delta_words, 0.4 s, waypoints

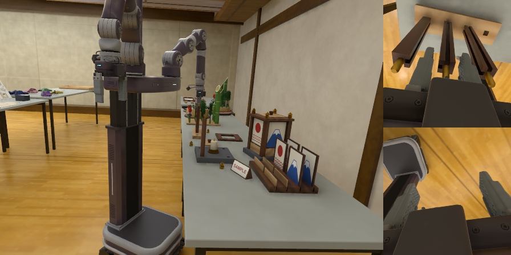R -274 93 819, 0 100 0, -45 0 -89, 94. L 66 228 1766, 0 100 0, 2 0 -100, 40. Base. Camera 443, 1 22 98, 100 -5 0

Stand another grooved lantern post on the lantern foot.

R right 0 L down 1 tipaway 0 close 40 B500500500
